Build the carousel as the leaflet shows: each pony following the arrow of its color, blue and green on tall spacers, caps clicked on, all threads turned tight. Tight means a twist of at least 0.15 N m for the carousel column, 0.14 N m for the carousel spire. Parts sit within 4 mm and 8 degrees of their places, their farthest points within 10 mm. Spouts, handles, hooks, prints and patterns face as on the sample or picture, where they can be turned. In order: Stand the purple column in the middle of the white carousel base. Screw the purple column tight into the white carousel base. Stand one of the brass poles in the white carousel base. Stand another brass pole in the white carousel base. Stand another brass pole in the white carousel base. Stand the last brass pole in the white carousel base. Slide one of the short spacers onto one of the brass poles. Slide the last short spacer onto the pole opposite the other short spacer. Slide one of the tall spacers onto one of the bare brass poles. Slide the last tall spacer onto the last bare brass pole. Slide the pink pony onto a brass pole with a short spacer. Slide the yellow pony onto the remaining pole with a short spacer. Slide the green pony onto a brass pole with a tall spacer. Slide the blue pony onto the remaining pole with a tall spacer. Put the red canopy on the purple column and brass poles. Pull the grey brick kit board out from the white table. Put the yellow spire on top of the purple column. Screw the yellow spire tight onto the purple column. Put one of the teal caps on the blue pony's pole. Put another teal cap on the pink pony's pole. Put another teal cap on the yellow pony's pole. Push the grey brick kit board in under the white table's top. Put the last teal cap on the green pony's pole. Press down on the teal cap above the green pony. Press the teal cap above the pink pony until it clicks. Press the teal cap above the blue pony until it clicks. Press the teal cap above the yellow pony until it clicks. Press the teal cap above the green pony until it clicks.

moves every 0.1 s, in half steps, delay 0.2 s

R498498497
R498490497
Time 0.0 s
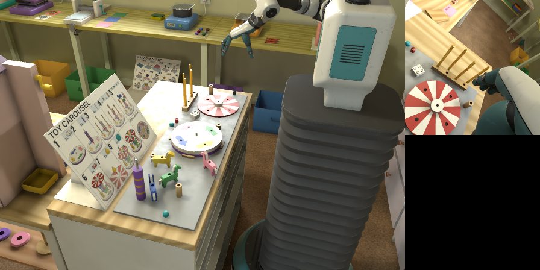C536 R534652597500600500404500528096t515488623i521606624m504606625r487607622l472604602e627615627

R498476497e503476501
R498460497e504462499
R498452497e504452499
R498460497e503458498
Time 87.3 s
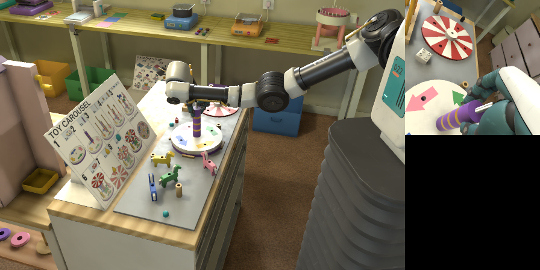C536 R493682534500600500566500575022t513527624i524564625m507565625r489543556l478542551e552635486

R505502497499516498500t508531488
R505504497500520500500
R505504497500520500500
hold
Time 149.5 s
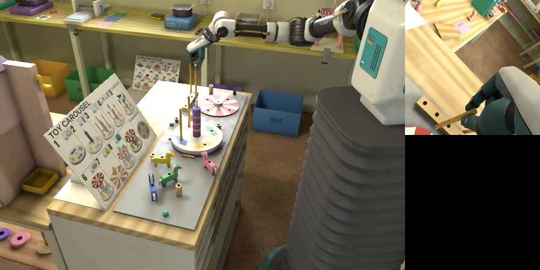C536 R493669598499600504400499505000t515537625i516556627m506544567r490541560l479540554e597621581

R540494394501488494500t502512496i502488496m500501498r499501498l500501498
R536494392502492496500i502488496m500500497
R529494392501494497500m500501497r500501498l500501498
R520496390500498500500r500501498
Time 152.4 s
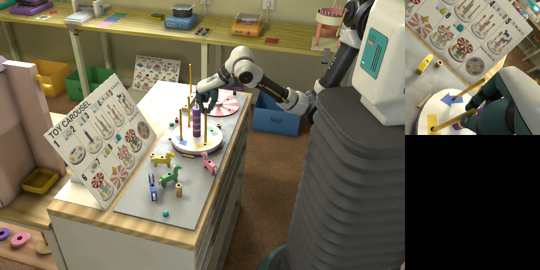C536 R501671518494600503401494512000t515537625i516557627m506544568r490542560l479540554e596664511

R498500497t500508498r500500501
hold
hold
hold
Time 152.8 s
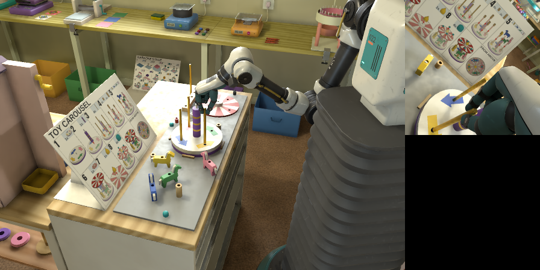C536 R500672518494600503401494512000t515537625i516557627m506544568r490542560l479540554e595664511

R502498496
R502500496
R502502496
R501504497
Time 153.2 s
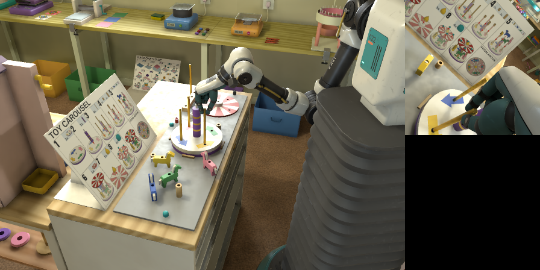C536 R500672518494600503401494512000t515537625i516557627m506544568r490542560l479540554e596664511

R502504499
R502504499
R502504499
R501506497
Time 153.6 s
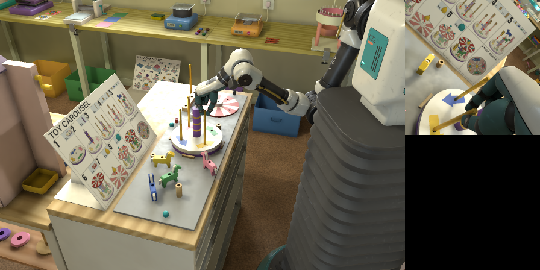C536 R500673518494600503401494512000t515537625i516557627m506544568r490542560l479540554e596664511

R502508499
R503510501498500501500
R502510503
R502508503496500501500
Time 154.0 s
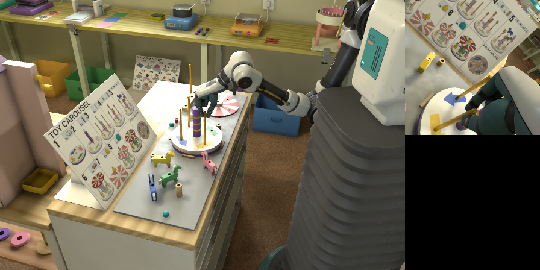C536 R500675518494600503401494512000t515537625i516557627m506544568r490542560l479540554e598665512

hold
hold
hold
Rt501504499i501496499
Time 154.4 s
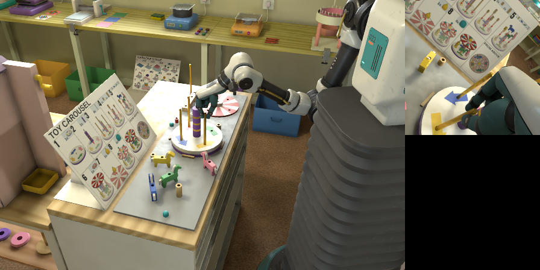C536 R501677519494600501401494512000t515537625i516557627m506544568r490542560l479540554e599665514

Rt501500500i500499500
Rt500498500i500502500
Rt500496500i500504500
Rt500490499i499511499m500500502r500499501l500500501
Rt500488499i498519499m500499504r500500502l500500502
R501498497t500493499i499509497m500499505r500500502l500500503
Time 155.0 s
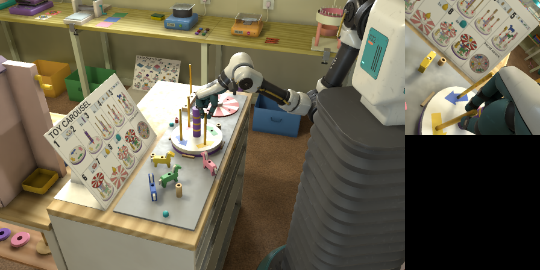C536 R501677519494600501401494512004t515532625i516560627m506544568r490542561l479540555e599665514

Rt501499500i500502499m500500502r500500502l500500502
Rt500502500i500496500m500500502r500500502l500500502
Rt500502500i500497500m500500502r500500502
R502488499t500501500r500500502
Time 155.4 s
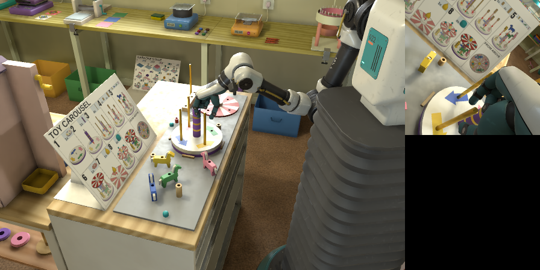C536 R501677519494600501401494512015t515526625i515569626m506544572r490541563l478540557e599665514

R502472499l500499501
R499460498r500499501
R499460498r500499501l501499501
R501468497
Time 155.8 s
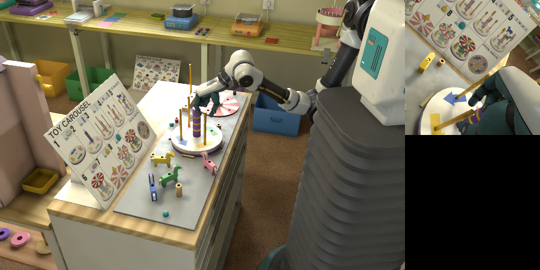C536 R501673519494600501401494512013t515527625i515567625m506543574r490541565l478540559e597664514

hold
hold
hold
hold
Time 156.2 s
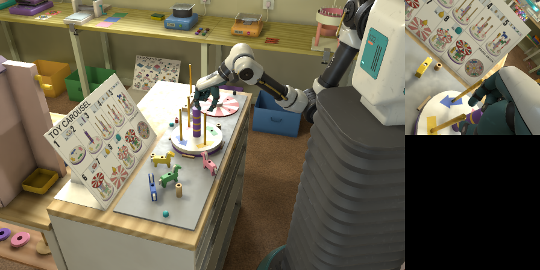C536 R500669519494600501401494512013t515527625i515567625m506543574r490540566l479539559e595664514

R498484518500504500500
R493470541500508500500
R490456567500514500500
R489454587500516500500
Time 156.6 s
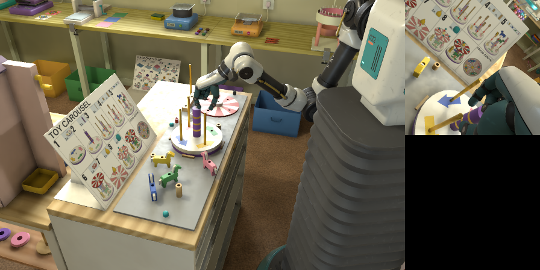C536 R500666523494600501401494515013t515527625i515567625m506543574r490540566l479539559e593663519

R486460601500518500500
R485474607500520500500
R484486609500522500500
R484492612500522500500
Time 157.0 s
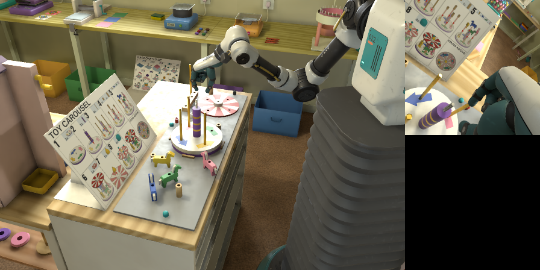C536 R497659543495600502404494527013t515527625i515567625m506543574r490540566l479539559e591654545

R484496609500520500500
R484496609500520500500
R484496612500520500500
R484496612500520500500
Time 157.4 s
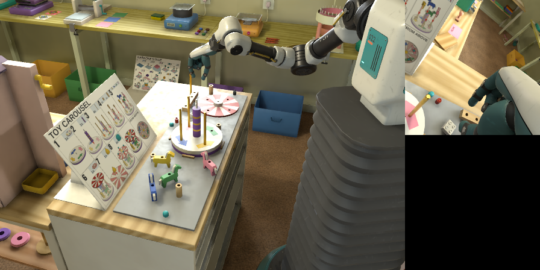C536 R493659567495600502409495542013t515527625i515567625m506543574r490540566l479539559e593640566

R484498612502522499500
R484498609502522499500
R483496608500520500500
R483498610500520500500
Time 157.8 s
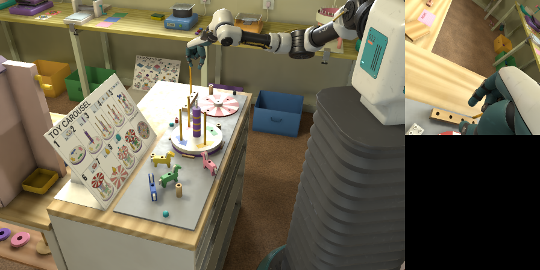C536 R490659591497600502417496555013t515527625i515567625m506543574r490540566l479539559e591631573

R483504610503522501500
R483512608503522501500
R485522597502518499500
R488532583502514499500
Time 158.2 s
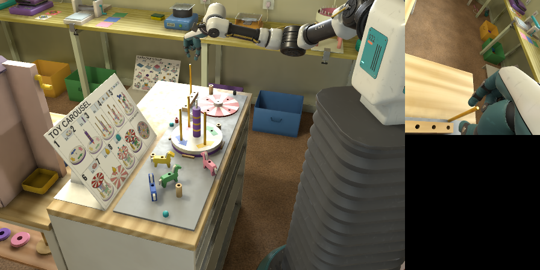C536 R486660615497600502426496567013t515527625i515567625m506543574r490540566l479539559e581628570

R491540552502510499500
R496542522
R499528503503502501500
R502510496
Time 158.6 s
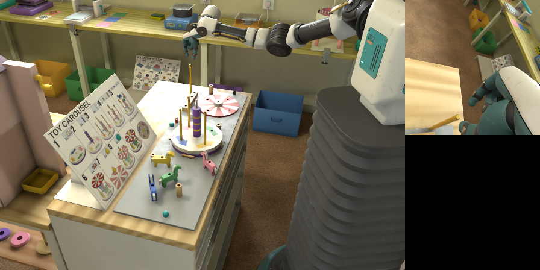C536 R484668628498600502431497573013t515527625i515567625m506543574r490540566l479539559e570625564

hold
hold
hold
hold
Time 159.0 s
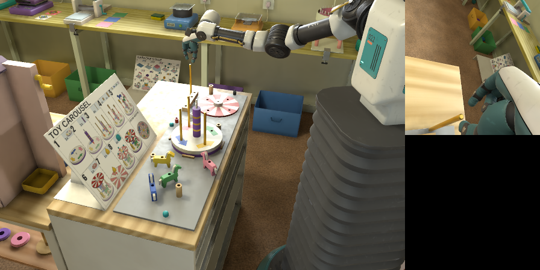C536 R484670628498600503432497573013t515527625i515567625m506543574r490540566l479539559e569626564

hold
R505494497
hold
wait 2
R505516497
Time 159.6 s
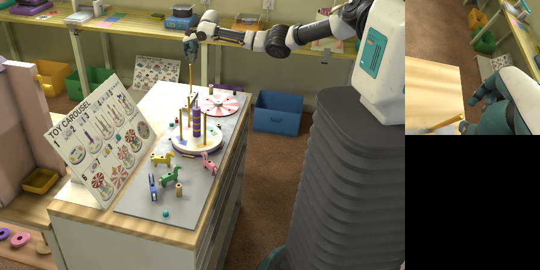C536 R484670628498600503432496573013t515527625i515567625m506543574r490540566l479539559e570626564

R503536498
R503546498
R504538499
R505522497
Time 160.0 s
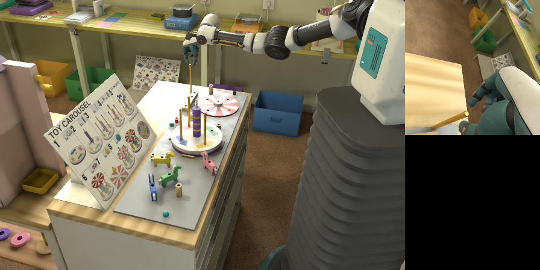C536 R484676629498600502432497573013t515527625i515567625m506543574r490540566l479539559e568627562

hold
R503494498
hold
hold
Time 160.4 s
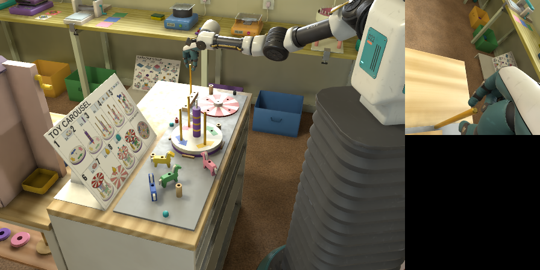C536 R484680629498600503432497573013t515527625i515567625m506543574r490540566l479539559e567627561

hold
hold
R505494497
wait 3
Rt500506500i500495500
hold
Ri500495500
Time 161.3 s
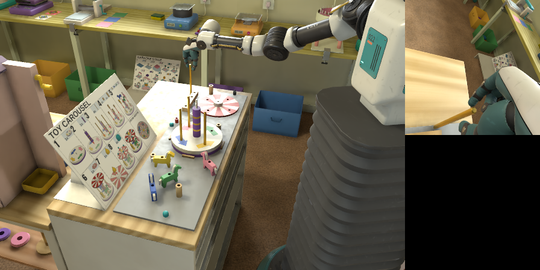C536 R484680629498600503432497573013t515527625i515567625m506543574r490540566l479539559e567627561

Rt500505500i500495500
Rt500505500i501495500
Rt500505500i501495500
Rt500505500i501495500
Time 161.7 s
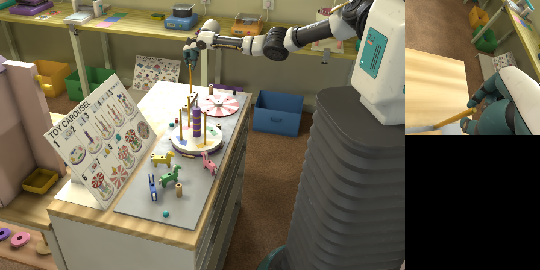C536 R484680629498600503432497573002t515534625i515560626m506543574r490540566l479539559e567627561

Rt500503499i500497499
Rt501507497i501493497m500500498r500500498l500500498
Rt501509496i501491496m500500497r500500497
Ri501492497m500500497l501500497
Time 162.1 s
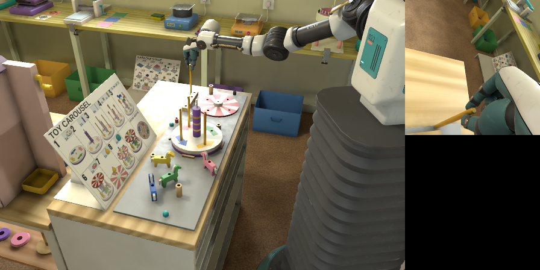C536 R484680629498600503432496573000t515536625i516558626m506543574r490540566l479539559e567627561

Ri501492497m500500497r500500497
Ri501492498m500500497r500500497l501501497
Rm500500497
Rm500500497r500500497l500500498
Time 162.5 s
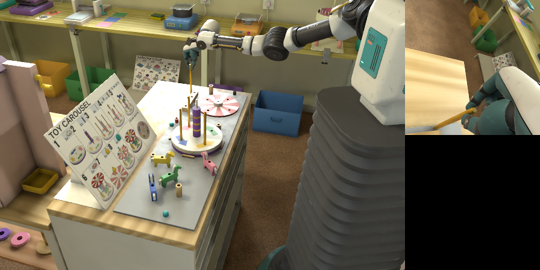C536 R484680629498600503432497573000t515537624i516557625m506544570r490540562l479539556e567627561

R505482497m500500497l500500498
R505462497m500500497r500501497l500500498
R508448487500498500500
R514446464500494500500m500500497l500501498
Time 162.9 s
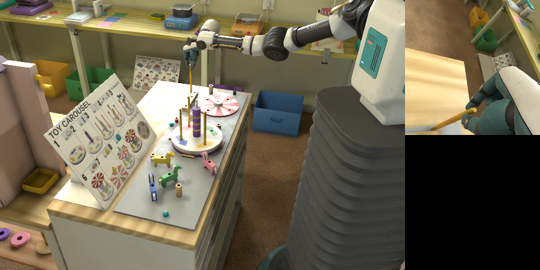C536 R484678629498600503432496573000t515537624i516557626m506544567r490540559l479540553e569627562

R521458435501490502500r500501498
R527476412501484502500
R532488397498482501500i502491497m500501499r499501499l500501499
R532492390497482499500
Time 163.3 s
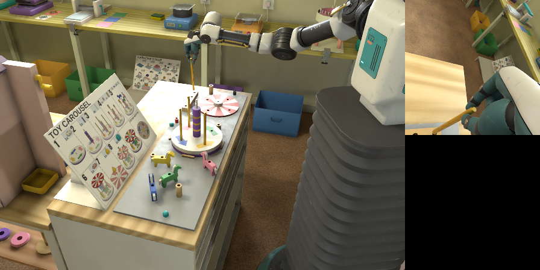C536 R487669620497600504428495569000t515537624i516557626m507544564r490541557l478541551e583631569

R531494388500480500500
R531496388500480500500
R532494390498480501500
R530492391498482501500
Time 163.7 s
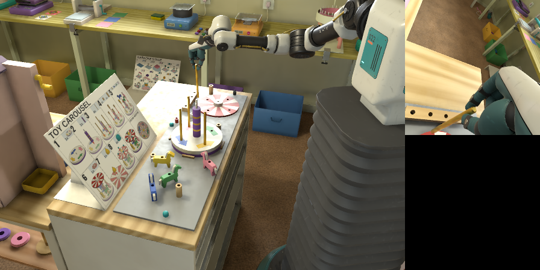C536 R493668597496600504419495559000t515537624i517557626m507545563r490542556l478542551e597631574

R529492389500482500500
R529494389499480498500
R527494390500480500500
R527494390500482500500
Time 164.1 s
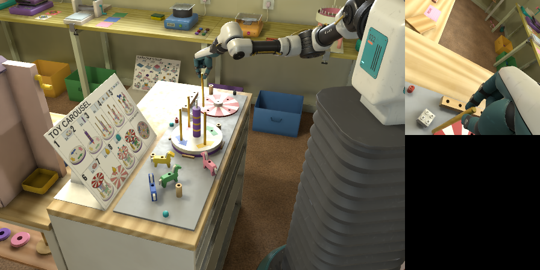C536 R500667574495600503412494547000t515537624i517557626m507545563r490542556l478542551e603635573

R527494390500482500500
R526494396500482500500
R523502412500484500500
R514516442500490500500
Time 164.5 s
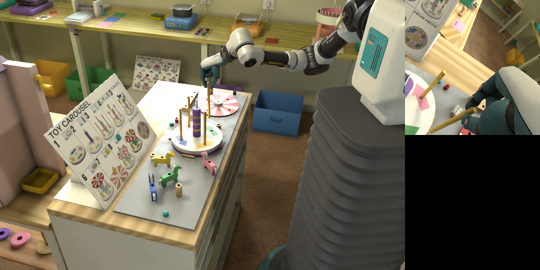C536 R505667552494600503407494535000t515537624i517557626m507545563r490542556l478542551e605650557

R507522471
R502514489499498498500
hold
hold
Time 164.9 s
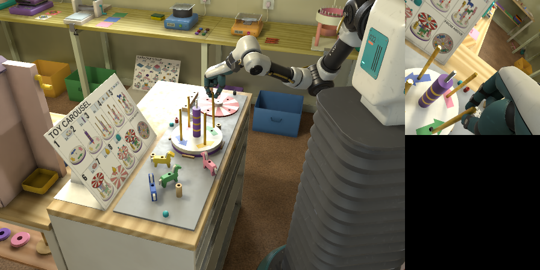C536 R508670542494600503405494529000t515537624i517557626m507545563r490542556l478542551e606657546

hold
hold
R501498497
R498498497
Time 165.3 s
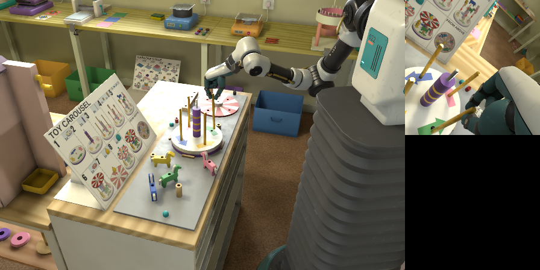C536 R508670542495600502404494529000t515537624i517557626m507545563r490542556l478542551e606657547

R496500498
hold
hold
Rt502508498r500501500
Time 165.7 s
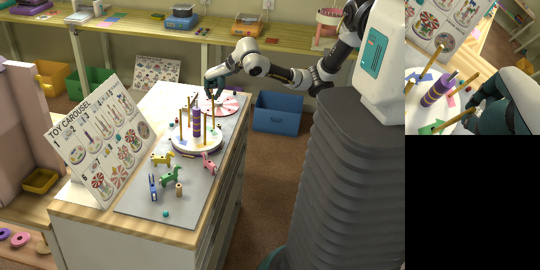C536 R508670542495600502404494529000t515537624i517557626m507545563r490542556l478542551e606657546

hold
hold
R497498499
R496500501
